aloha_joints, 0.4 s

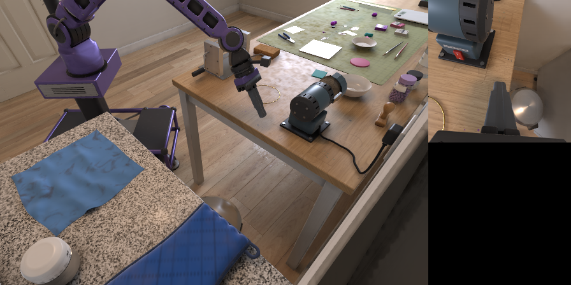R joints 22 50 7 78 139 -26 51, 688 -266 814, 42 -35 -84, -61 -79 2, 0. Torso joints 22. Camera 567 -889 1322, -4 70 -72, 100 2 -4
[0.392, 0.873, 0.131, 1.368, 2.425, -0.455, 0.897, 0.00, 0.022]

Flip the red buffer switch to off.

[0.265, 0.989, 0.113, 1.173, 2.420, -0.549, 0.992, 0.01, 0.022]
